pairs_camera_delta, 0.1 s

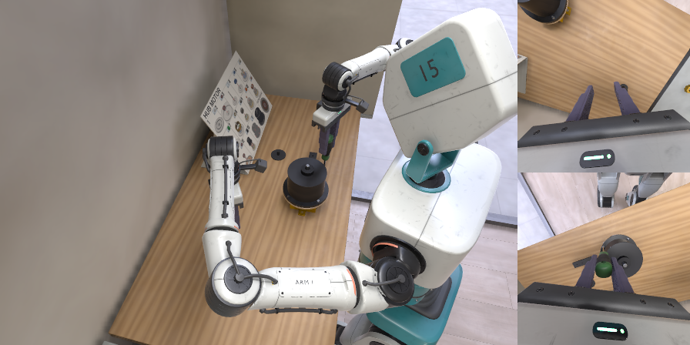R 215 -81 1147, 4 66 75, -67 57 -47, 32. L -70 121 996, 4 66 75, 26 72 -64, 50. Base. Camera 1052, -4 -66 -75

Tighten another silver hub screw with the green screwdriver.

R: position x=+0 y=+1 z=+2 rotation rx=+1.0 ry=+18.2 rz=+20.8 grip=-32 | L: position x=+0 y=+0 z=+0 | base forward=+0 left=+0 turn_left=+0.0
